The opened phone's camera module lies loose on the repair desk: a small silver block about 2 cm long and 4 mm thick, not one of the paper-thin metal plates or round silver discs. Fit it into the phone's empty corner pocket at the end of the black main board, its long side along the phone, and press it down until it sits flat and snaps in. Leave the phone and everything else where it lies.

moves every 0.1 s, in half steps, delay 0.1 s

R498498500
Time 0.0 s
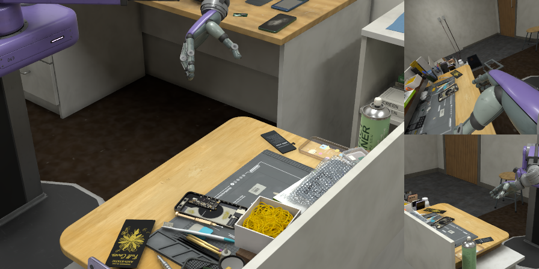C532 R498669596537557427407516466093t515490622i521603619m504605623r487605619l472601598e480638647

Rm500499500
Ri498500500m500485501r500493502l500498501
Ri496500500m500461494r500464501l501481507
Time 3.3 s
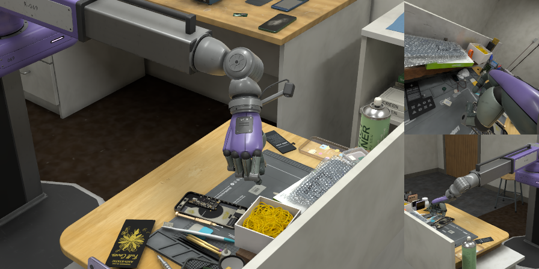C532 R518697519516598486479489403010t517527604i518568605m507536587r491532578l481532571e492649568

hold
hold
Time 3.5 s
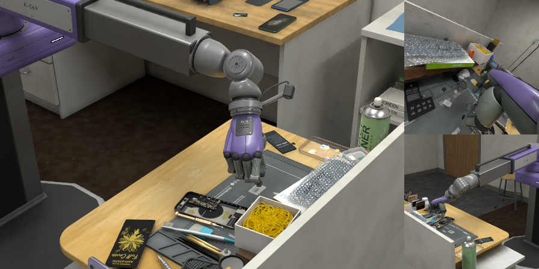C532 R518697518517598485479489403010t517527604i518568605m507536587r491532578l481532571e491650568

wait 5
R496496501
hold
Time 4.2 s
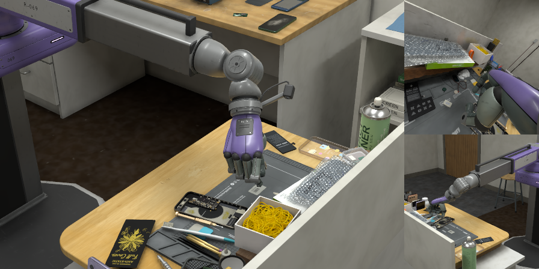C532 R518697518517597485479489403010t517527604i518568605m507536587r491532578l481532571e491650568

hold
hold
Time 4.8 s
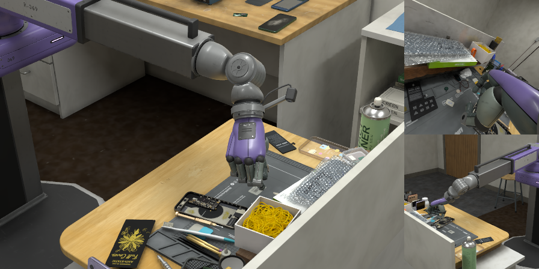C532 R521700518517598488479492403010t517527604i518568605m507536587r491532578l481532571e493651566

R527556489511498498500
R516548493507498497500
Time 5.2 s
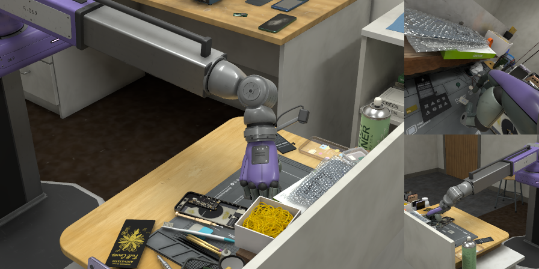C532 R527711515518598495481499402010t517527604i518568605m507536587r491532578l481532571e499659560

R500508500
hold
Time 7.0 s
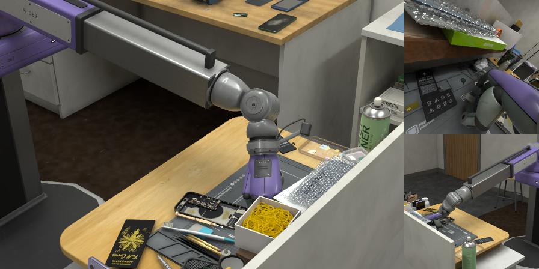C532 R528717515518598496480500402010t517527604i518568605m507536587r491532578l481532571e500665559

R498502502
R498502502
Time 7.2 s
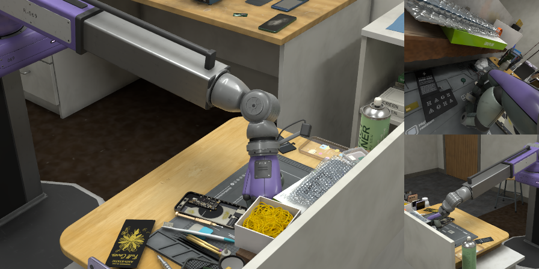C532 R528718515518598496480500402010t517527604i518568605m507536587r491532578l481532571e500665559

Rt500501500i500499500
R498498500t500505500i500496500
hold
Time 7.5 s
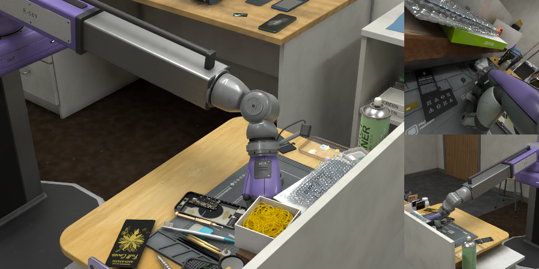C532 R528718515518598496480500402010t517527604i518568604m507536587r491532578l481532571e500665559

Ri500496500
Ri501496500
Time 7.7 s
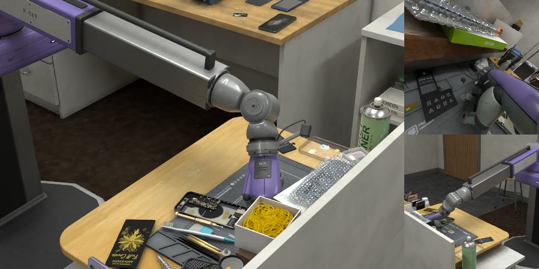C532 R528718515518598496480500402005t517530604i518565604m507536587r491532578l481532571e500665559

Rt500501500i501496500
Rt500502500i501496499
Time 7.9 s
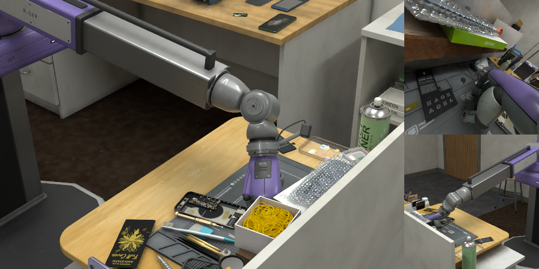C532 R528718515518598496480500402003t517532604i518564604m507536587r491532578l481532571e500665559

R498496500t500498500i499503500
R498494502
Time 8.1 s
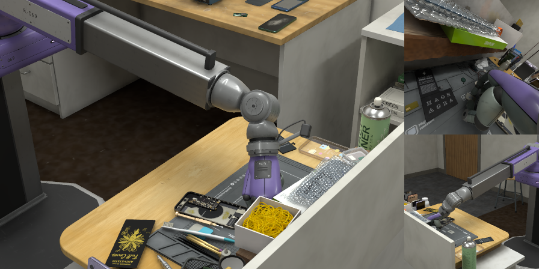C532 R528718515518598496480500402001t518533604i519561604m507536587r491532578l481532571e500665559

Rt500501501i500497500
Rt500504501i501496500
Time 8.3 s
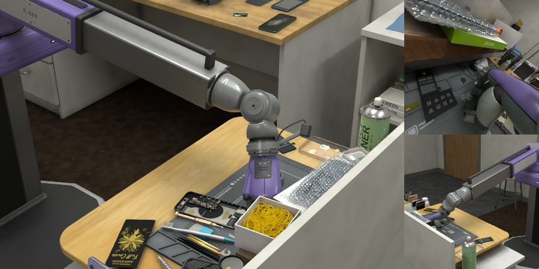C532 R528718515518598496480500402003t518532604i518564604m507536587r491532578l481532571e500665559

hold
Rt500505499i501496499
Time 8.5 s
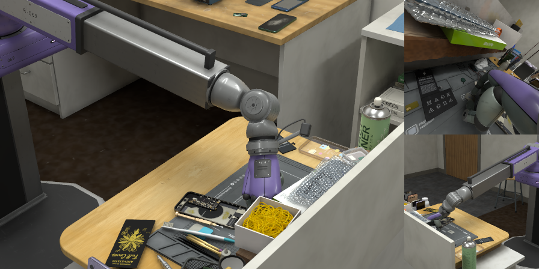C532 R528717515518598496480500402000t517533605i519560604m507536587r491532578l481532571e500665559

Ri500495499
hold
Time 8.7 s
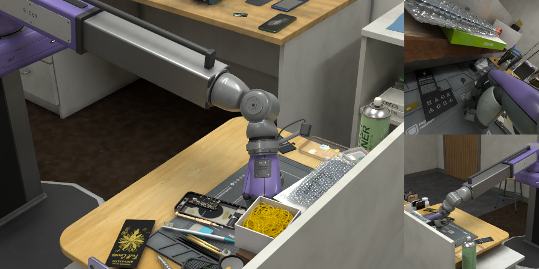C532 R528718515518598496480500402000t518535605i519559604m507536587r491532578l481532571e500665559

Rt500499499i500499499
Rt501502497i501497497m500499497r500499497l501500498
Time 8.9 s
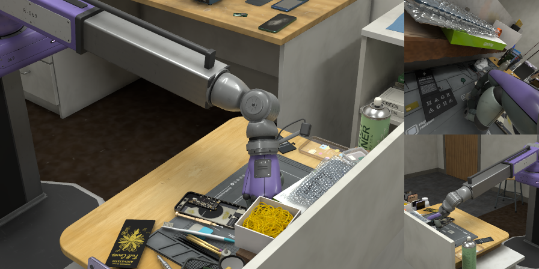C532 R528717515518598496480500402000t517536605i519558604m507536587r491532578l481532571e500665559

Rt501503497m500498496r500499496l502499496
Rt501505498i501496498m500498496r500499496
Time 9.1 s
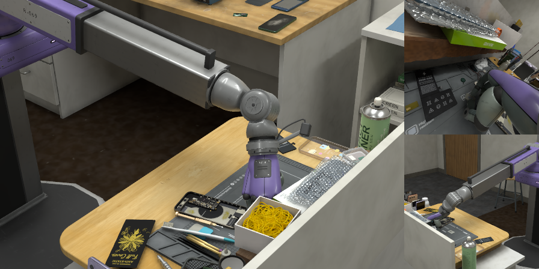C532 R528717515518598496480500402000t517535604i519558604m507536586r491532578l481532570e500665559

Rt500504498m500498496r500499496l502500496
Rm500498496r500499496l502500496
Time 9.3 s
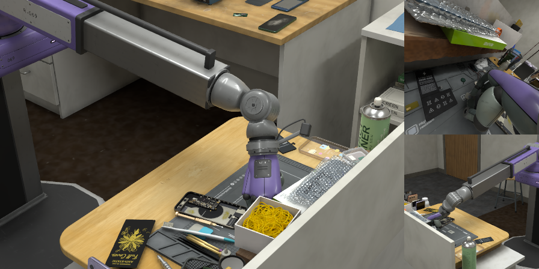C532 R528718515518598496480500402000t518536604i519558604m507534583r491531575l482531567e500665559

Rm500499496r500499496
R498496500m500499496r500499496l501499496
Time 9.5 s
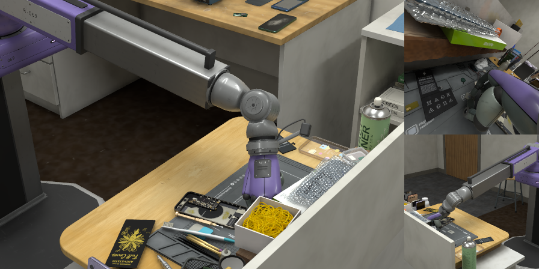C532 R528717515518598496480500402000t518536604i519558604m507533581r492530573l483531565e500665559

R498490500m500499496r500499496
R498482500498500500500
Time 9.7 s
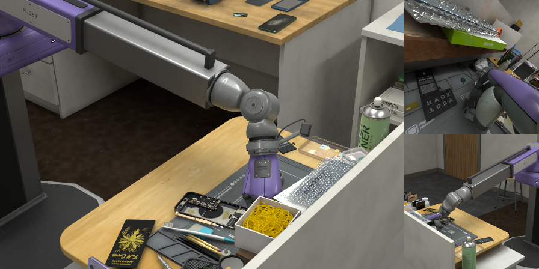C532 R528717515518598496480500402000t518536604i519558604m507533579r492530572l483531563e500665559

R491472504495502497500m500500497r500499496l500501498
R481464510489506496500
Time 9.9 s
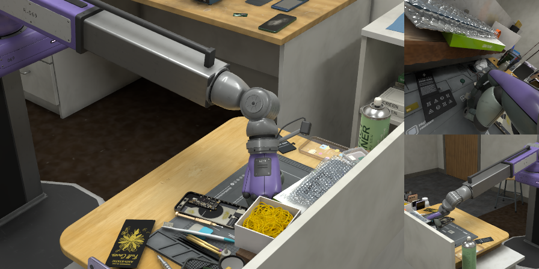C532 R528716515518598496480500402000t518536604i519558604m507532576r492529570l483530561e500664559

R458458524481510492500
R435458536475514491500m500500498r500500497
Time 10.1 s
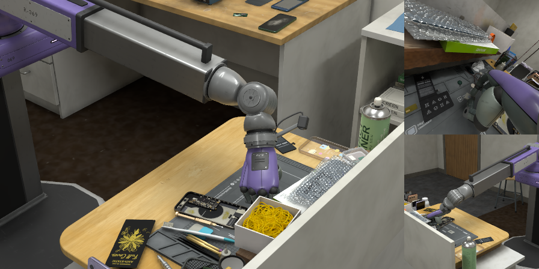C532 R526713516520598492478496402000t518536604i519558604m507532575r492529568l483531559e498662562

R418468542477516485500
R411480545483518482500
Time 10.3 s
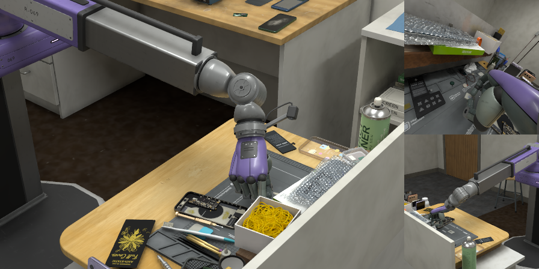C532 R520708519523596483474489404000t518536604i519558604m507532574r492528567l483531559e492660569

R409492544494516489500
R411502543506516499500
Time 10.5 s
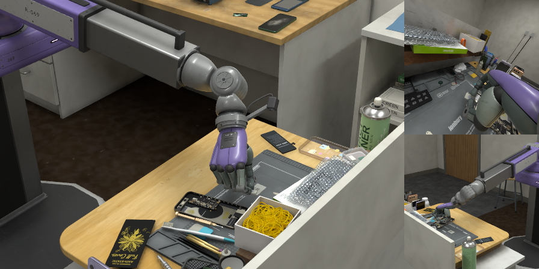C532 R511706523528593475467485407000t518536604i519558604m507532573r492529566l483531559e482661576

R414510539516516510500
R419518536524516513500
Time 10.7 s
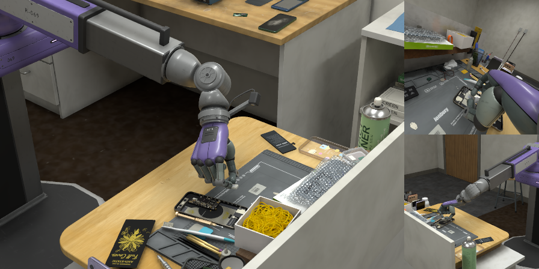C532 R502706528528593475462486409000t518536604i519558604m507532573r492529566l483531559e475660581

R430526530524514513500
R446530522520510510500
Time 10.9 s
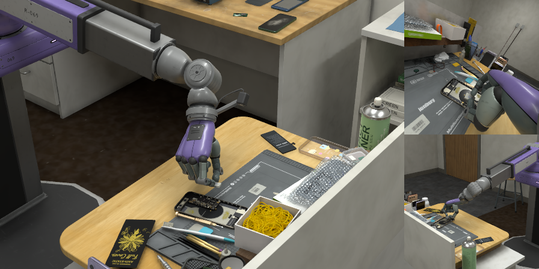C532 R494708532523595480457491410000t518536604i519558604m507532573r492529566l483531559e470659582

R467526513515506505500
R480518508511504504500
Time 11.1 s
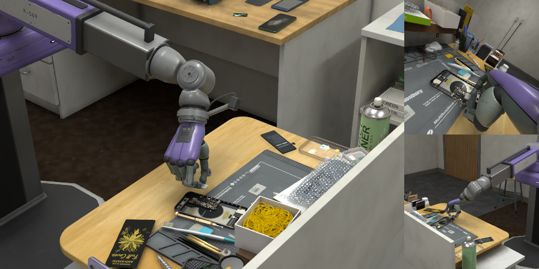C532 R488711534519597486454496411000t518536604i519558604m507532573r492529566l483531559e468660582

R491508504
R496500501
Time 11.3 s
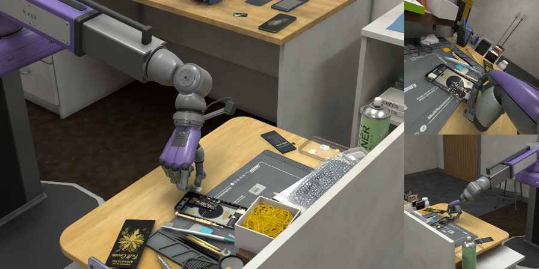C532 R486713535517598490453499412000t518536604i519558604m507532573r492529566l483531559e467661581

hold
hold
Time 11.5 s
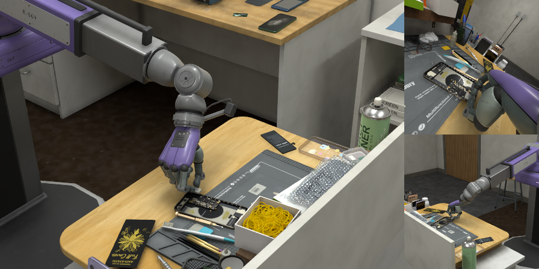C532 R485714536517598491453500412000t518536604i519558604m507532573r492529566l483531559e467661581

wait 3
R496500499
R493502496
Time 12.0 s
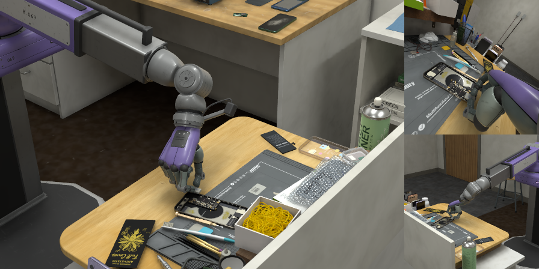C532 R485714536517598491453500412000t518536604i519558604m507532573r492529566l483531559e467661581

R491504494
R493506496500498500500
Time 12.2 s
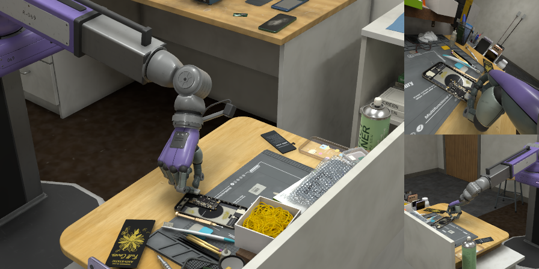C532 R485714535517598491453500412000t518536604i519558604m507532573r492529566l483531559e466661581

R496508499
R498508500
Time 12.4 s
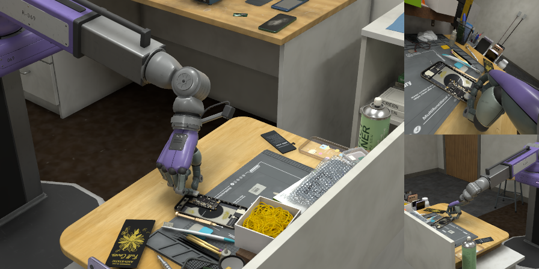C532 R484715535517598491453500412000t518536604i519558604m507532573r492529566l483531559e466662580

R500506500
R498504500t499503497i501495497r500501498
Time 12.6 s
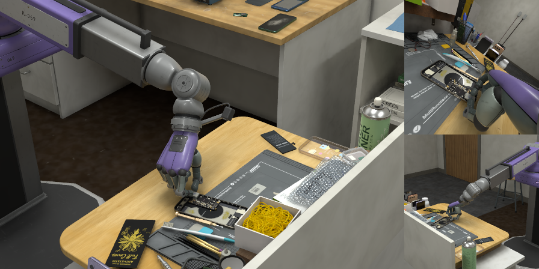C532 R484716535517598491453500411000t518536604i519558604m507532573r492529566l483531559e466663580

hold
hold
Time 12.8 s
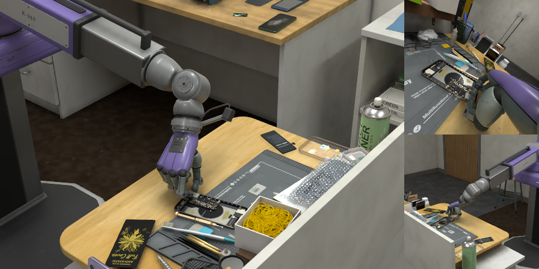C532 R484716535517598491454500411000t518536604i520558604m507532573r492529566l483531559e466663580

hold
Rt500501499i500497498r500500499
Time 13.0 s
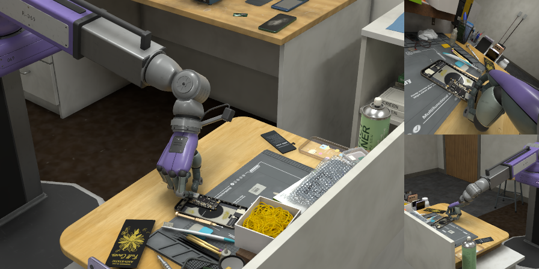C532 R484716535517598491454500411000t518536604i520558604m507532573r492529566l483531559e466663580

Rt500500501i500499500r500499500l501500500
Rt500499500i500501500r500499500l501500500
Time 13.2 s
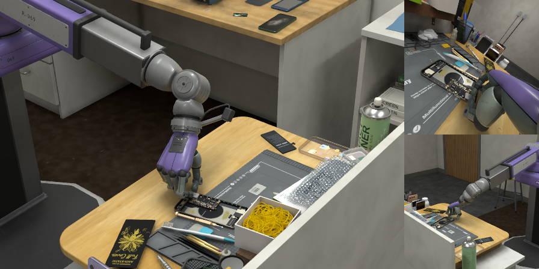C532 R484716535517598491453500411000t518536604i520559604m507532573r492529566l483531559e466663580

Rr499500500l500500501
Rt500498500i500502500r500501500l499500500
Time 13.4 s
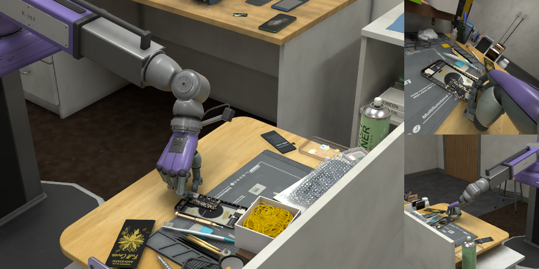C532 R484716535517598491453500411000t518536604i520559604m507532573r492529566l483531558e466663580

Rt500497501l499500500
Rt500497501l501500500
Rt500497501l501500500
R500498502i500501500
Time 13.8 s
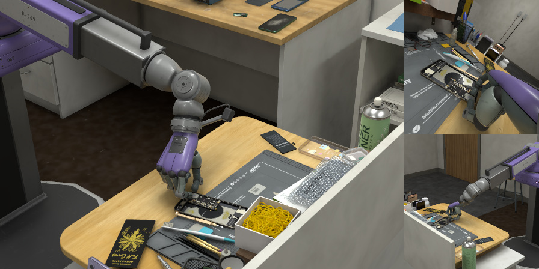C532 R484716535517598491453500411000t518534604i520560604m507532573r492530566l482531558e466663580

hold
R498494500
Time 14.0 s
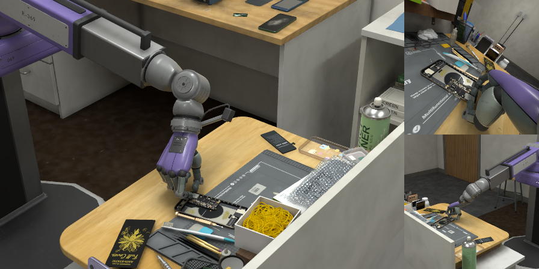C532 R484716535517598491454500411000t518533604i520561604m507532573r492530566l483531558e466663580

R498488500
R500484502497502505500t500501500m500501504r499500503l500500503
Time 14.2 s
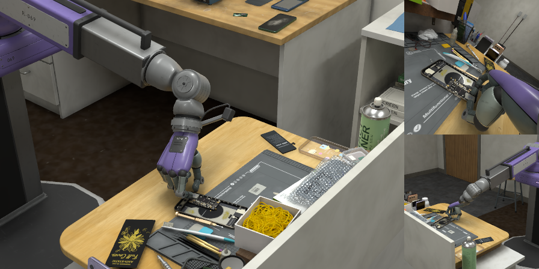C532 R484716535517598491454500411000t518532604i520561604m507532573r492530566l483531558e466663580

R503482505493502515500i499500500m500502508l500501505
R505482505489502522500m500503509l500501509
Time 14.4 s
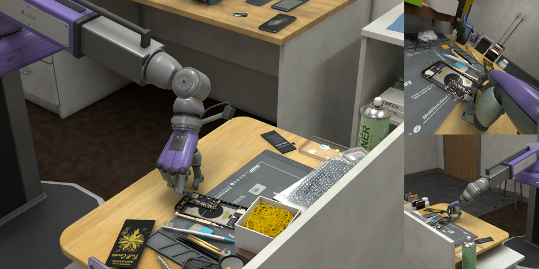C532 R484715535515598490453498412000t518532604i520561604m507532574r492530567l483531559e466662581

R505482505486502526500m500503508r500501503l500501505
R505482507486502528500t499501500m500501503r500501503l500501504
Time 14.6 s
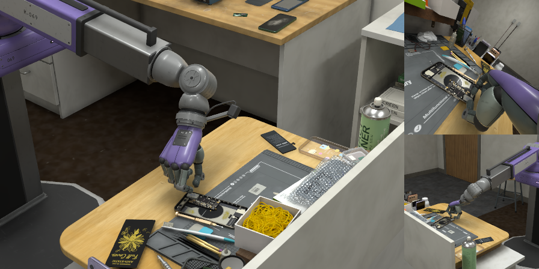C532 R485713535508599486453492412000t518533604i519561604m507534580r492530570l482531563e470662582

R505482507486502528500m499501503r500501503
R503486505489502522500m499501503r499501503l500501502
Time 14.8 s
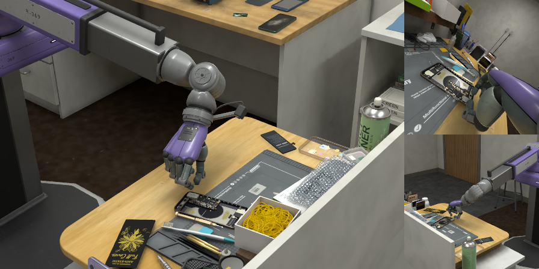C532 R485711536498598481454483413000t518533604i519561604m507535583r492530572l482532565e475662584

Rr499501503l500501502
hold
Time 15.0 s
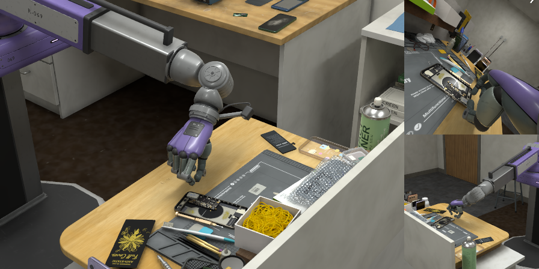C532 R485710536489597477455475414000t517534604i519561604m506536584r492531574l482532566e478663586

Rm500500501r500500502
Rl500500501
